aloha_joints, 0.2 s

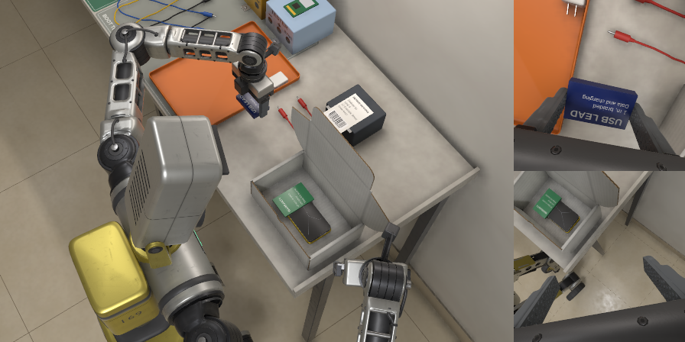R joints 110 70 -79 117 113 -88 -6, 388 -226 249, 22 36 -91, 84 -54 0, 110. L joints 99 67 -91 106 95 -96 48, 416 326 115, 0 1 -100, 16 -99 -1, 79. Torso joints 383. Base. Camera -2 -502 1450, 22 42 -88, 88 -47 0
[1.720, 1.177, -1.594, 1.858, 1.651, -1.670, 0.840, 0.72, 1.913, 1.219, -1.380, 2.033, 1.975, -1.532, -0.098, 1.00, 0.383, 0.000, 0.000, 0.000]

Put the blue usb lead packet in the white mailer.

[1.726, 1.088, -1.596, 1.941, 1.678, -1.648, 1.004, 0.69, 1.915, 1.218, -1.379, 2.032, 1.976, -1.533, -0.097, 1.00, 0.382, 0.000, 0.000, 0.000]
